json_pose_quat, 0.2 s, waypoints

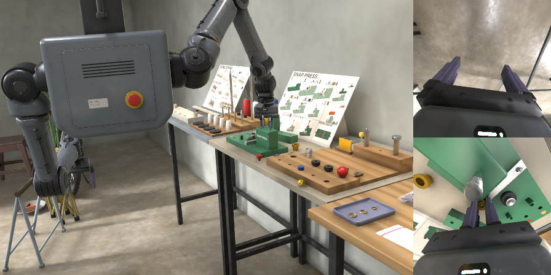R 322 -569 851, 0 0 -100, 39 92 0, 19. L 470 221 673, 0 0 -100, 0 100 0, 94. Base. Camera -1126 -71 1268, 95 -16 -26, -19 -98 -7
{"right": {"position": [0.322, -0.569, 0.851], "rotation": [0.001, 0.201, 0.980, 0.002], "gripper": 0.019}, "left": {"position": [0.470, 0.221, 0.673], "rotation": [0.000, 0.000, 1.000, 0.000], "gripper": 0.094}, "base": [0.000, 0.000, 0.000]}

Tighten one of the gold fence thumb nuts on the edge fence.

{"right": {"position": [0.320, -0.571, 0.851], "rotation": [-0.003, 0.227, 0.974, 0.000], "gripper": 0.030}, "left": {"position": [0.469, 0.220, 0.672]}}
